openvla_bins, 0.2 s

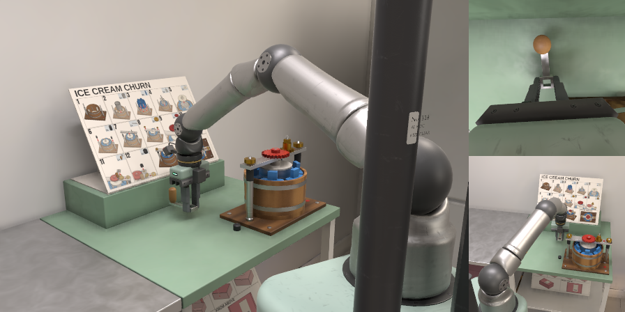R -120 138 1274, 0 96 27, 61 -21 76, 26. Base. Camera 512, -1 -96 -27

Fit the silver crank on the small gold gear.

133 96 121 129 156 136 29 128 128 128
